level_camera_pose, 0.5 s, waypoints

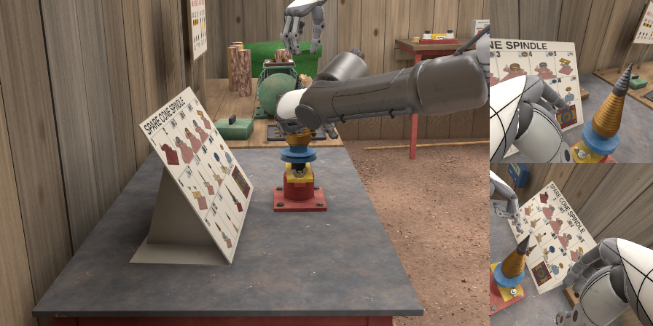R 143 132 1396, 0 100 0, -88 0 -48, 35, tips 14 25 134, 26 76 135, 7 76 135, -11 44 71. L 118 268 1135, 25 70 67, 91 6 -40, 71, tips 9 9 133, 16 -109 135, 6 -47 80, -11 -44 72. Base. Camera 474, -1 29 96, 100 3 0
R536533599500600500412500452035t500500500i500500500m500500500r500500500 L529567534525570567591506460071t500500500i500500500m500500500r500500500 B500500500

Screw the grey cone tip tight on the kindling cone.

done
